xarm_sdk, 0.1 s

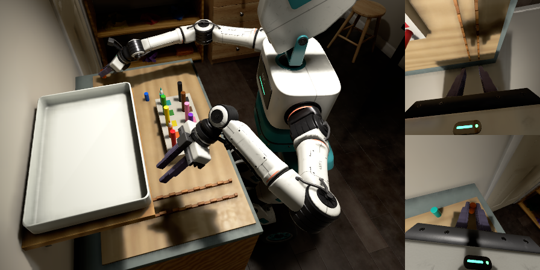R 823 -328 62, 73 -23 -64, -30 -96 0, 18. L 496 329 202, 66 15 -73, -22 98 0, 39. Base. Camera 403 792 929, -3 -64 -77, -100 4 0
right.set_servo_cartesian([822.5, -328.0, 62.0, 180.0, -50.0, -17.2])
right.set_gripper_position(121)
left.set_servo_cartesian([496.1, 329.3, 202.0, 179.7, 42.9, -167.5])
left.set_gripper_position(261)
base.move(0.0, 0.0, 0.0)

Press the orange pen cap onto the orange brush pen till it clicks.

right.set_servo_cartesian([798.7, -301.9, 88.0, 180.0, -50.0, -15.7])
right.set_gripper_position(0)
left.set_servo_cartesian([496.0, 329.3, 202.1, 179.7, 42.9, -167.5])
